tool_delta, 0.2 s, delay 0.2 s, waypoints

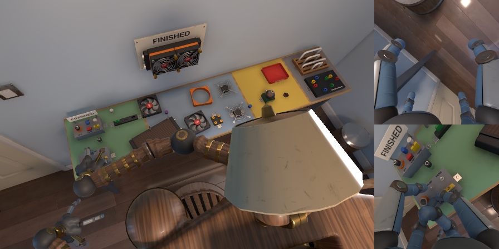R -391 1117 265, -21 82 54, 29 57 -76, 0, tips 0 -45 179, 10 -1 178, 0 -26 113, -10 -1 178. L -478 1315 -17, 12 97 21, 28 17 -94, 195, tips 0 110 179, 110 0 179, 0 -110 179, -110 0 179. Base. Camera 2048, 6 92 39, 100 -7 0

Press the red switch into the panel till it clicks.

R501506509500500500500i500502501m500500500r500500500 L500500501500500500500 B500500500
